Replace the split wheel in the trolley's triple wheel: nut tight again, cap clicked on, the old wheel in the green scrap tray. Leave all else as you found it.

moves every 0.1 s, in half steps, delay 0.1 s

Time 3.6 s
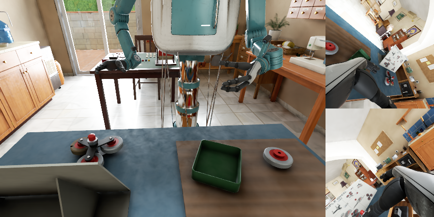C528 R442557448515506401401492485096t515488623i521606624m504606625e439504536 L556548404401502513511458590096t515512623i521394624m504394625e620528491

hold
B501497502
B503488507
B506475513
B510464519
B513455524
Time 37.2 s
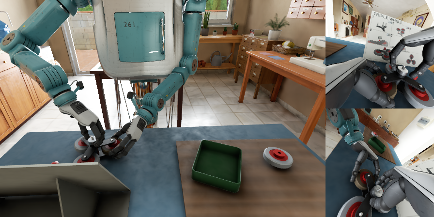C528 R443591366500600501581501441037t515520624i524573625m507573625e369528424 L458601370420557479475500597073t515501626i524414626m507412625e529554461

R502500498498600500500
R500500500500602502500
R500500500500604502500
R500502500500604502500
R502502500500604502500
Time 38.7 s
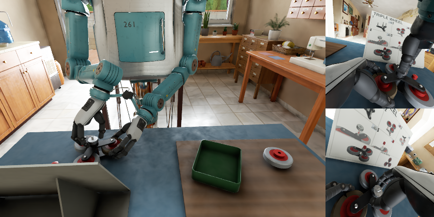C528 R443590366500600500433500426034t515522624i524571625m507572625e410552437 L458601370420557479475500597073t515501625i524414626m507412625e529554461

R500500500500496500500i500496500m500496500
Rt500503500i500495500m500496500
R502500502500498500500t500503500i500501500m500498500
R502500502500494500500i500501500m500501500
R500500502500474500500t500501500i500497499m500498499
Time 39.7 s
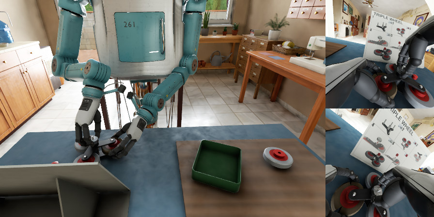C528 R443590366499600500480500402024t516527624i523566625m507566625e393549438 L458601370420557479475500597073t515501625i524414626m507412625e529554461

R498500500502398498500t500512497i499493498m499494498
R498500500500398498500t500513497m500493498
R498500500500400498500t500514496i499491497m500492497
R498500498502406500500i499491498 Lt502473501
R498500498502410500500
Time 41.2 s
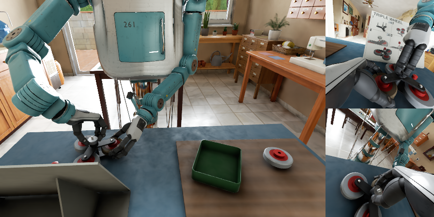C528 R443590365501600500565500576022t516528624i524565626m506566625e394521398 L458602370420557479475500597073t516501626i524414626m507412625e529554461

R502498500500476502500
hold
hold
Rt500511497i499494498m500495498
R500498500500506500500t500504499i500498499m500498499
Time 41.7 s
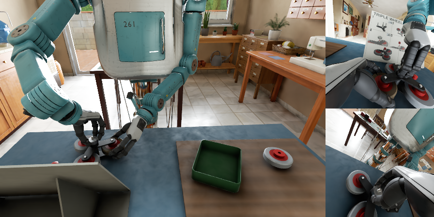C528 R443590365500600500540500592022t516528624i524565626m506565625e400519395 L458602370420557479475500597073t516501626i524414626m507412625e529554461

R500498500500526500500t500499500i500501500m500501500
R500500500500548500500t500499500i500501500m500501500e456504516
R500500500500572500500t501498500i500502500m500502500
R500500500500592500500t501498500i500503500m500502500
R498500500500602500500t500495500i499507500m500505500
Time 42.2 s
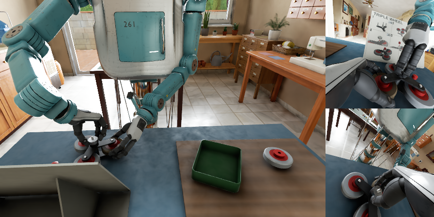C528 R443590365499600500568500574026t515526624i524567626m506568625e392520399 L458602370420557479475500597073t516501626i524414626m507412625e529554461

R498500502500604498500t500495500i499507500
R498500502500600498500t499497500i500504500e424496555
R498500502500596500500i500501500
R500502502500592500500e458512554
R502502502500588498500e477532560
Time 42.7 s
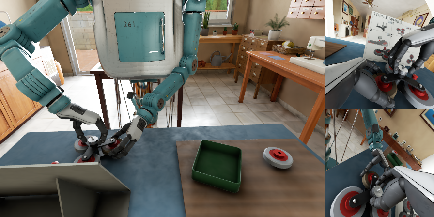C528 R443590365499600501600501491037t515521624i524573626m506573625e372521413 L458602370420557479475500597073t516501626i524414626m507412625e529554461

R500502502498586498500
R502500502498590500500
R502500500500594500500
R502500498500600500500
R500502498498602502500
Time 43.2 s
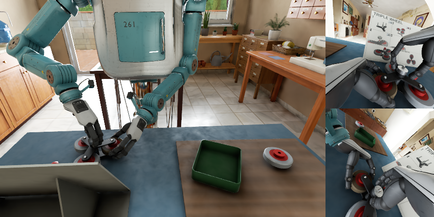C528 R443590366500600501561501421037t515521624i524573626m506573625e371532427 L458602370420557479475500597073t516501626i524414626m507412625e529554461

R500502500498604502500 Lt500473500
R500502500500606502500
R500502500500606502500
R500502502500598502500
R502502504502580504500
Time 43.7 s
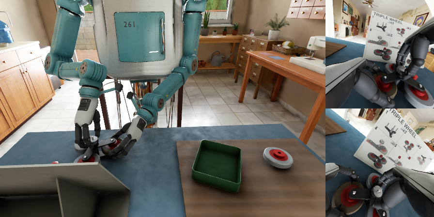C528 R443590365502600500470500405037t515521624i524573626m506573625e394549437 L458601370420557479475500597073t515501625i524414626m507412625e529554461

R502500502502558504500
R502500502500530502500
hold
hold
R502502500502500502500
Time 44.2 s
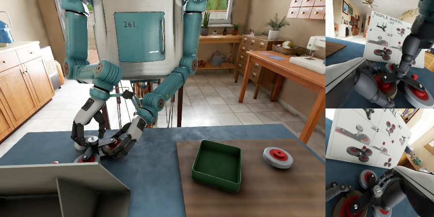C528 R443590366501600499432500426037t515521624i524573626m506573625e409552437 L458601370420557479475500597073t515501625i524414626m507412625e529554461

hold
R500500500
Rt500503500i500495500m500496500
R500500500500498500500t500504500i500494500m500495500
Rt500504500i500494500m500495500
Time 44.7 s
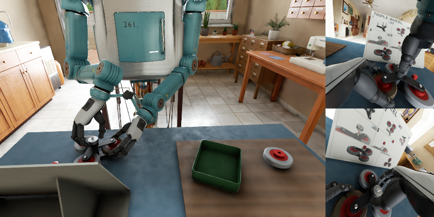C528 R444590366500600500432500427037t515521624i524573626m506573625e410552436 L458601370420557479475500597073t515501625i524414626m507412625e529554461

R500500500500498500500t500504500i500494500m500495500
R500500500500496500500t500503500i500499499m500498500
Rt500503500i500500499m500501500
R500502500500496498500t500499500i500498499m500499499
Rt500504499i499493499m500496499
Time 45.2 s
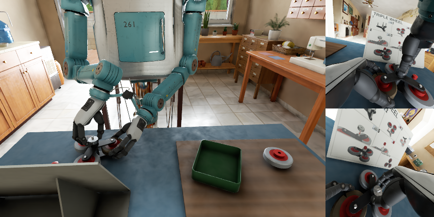C528 R443590365500600500434500425026t515526624i524568626m506567626e409552436 L458601370420557479475500597073t515501625i524414626m507412625e529554461

R500500500500490500500t501510498i499491499m500493498
R500500500500470500500t501515496i499490498m500492498e464494498
R500500500500448500500
R498500500500424500500m500492497
R498500500500406500500
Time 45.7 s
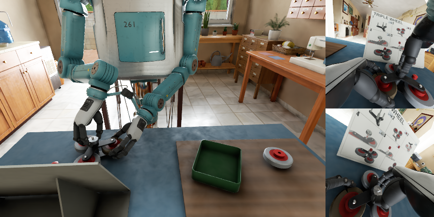C528 R443590365500600500447500415023t516528624i524566626m506565625e401551437 L458601370420557479475500597073t515501625i524414626m507412625e529554461

R498500500500398500500e388450483
R498498500500398498500i498491498m500493498
R498498500502398498500
R498500500502398498500 Lt502473501
R498500500500402498500
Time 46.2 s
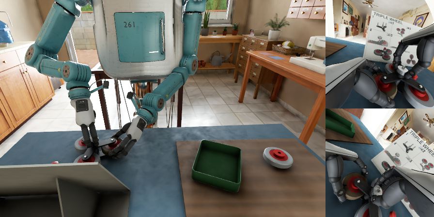C528 R443590365499600500540500408022t516528624i524565626m506565625e375538432 L458601370420557479475500597073t515501625i524414626m507412625e529554461

R498500500500406498500
R496500498500412500500
R496500496500416500500
R498498494502410500500
R498498496502402500500
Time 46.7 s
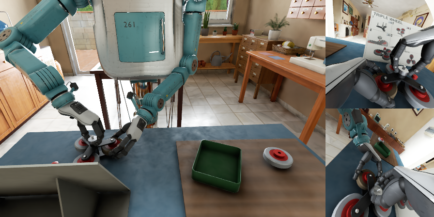C528 R443590366500600500595500469022t516528624i524565626m506565625e369523418 L458602370420557479475500597073t515501626i524414626m507412625e529554461

R500498496500398500500
R500498496500398500500
R502498496500398500500
R502498496500396500500e591482439
R502498496500408502500
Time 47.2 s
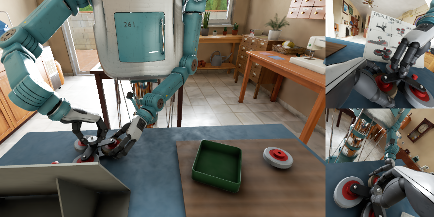C528 R443590365500600500587500548022t516528624i524565626m506565625e386522403 L458602370420557479475500597073t516501626i524414626m507412625e529554461

R500498498500426502500
R500498500500454502500
R500498498500480502500
hold
Rt499514496
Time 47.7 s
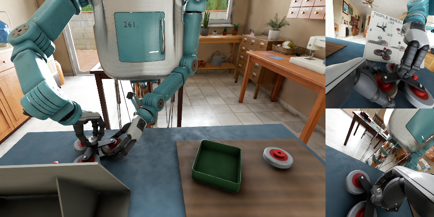C528 R443590365500600500540499592022t516528624i524565626m506565625e401519395 L458602370420557479475500597073t516501626i524414626m507412625e529554461

Rt499513496
Rt500506499i499496499m500497499
R500498500500502500500t501500500i500501500m500499500 Lt500473500
R500498500500516500500t501499500m500501500
R498500500500538500500t501499500i500502500m500502500
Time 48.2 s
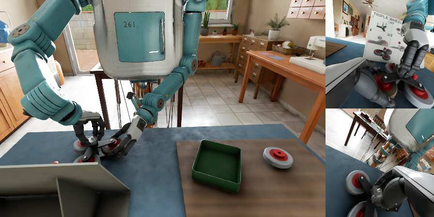C528 R443590365500600500540500591024t515527624i524566626m506566626e401519395 L458602370420557479475500597073t516501626i524414626m507412625e529554461

R498500500500564500500t500498500i500502500m500502500
R500500500500588500500t500497500i500503500m500503500e420510541
R500500502500600500500t500494500i500506499m500505499
R500500502500602500500t500496500
R500500502500602498500i499503499
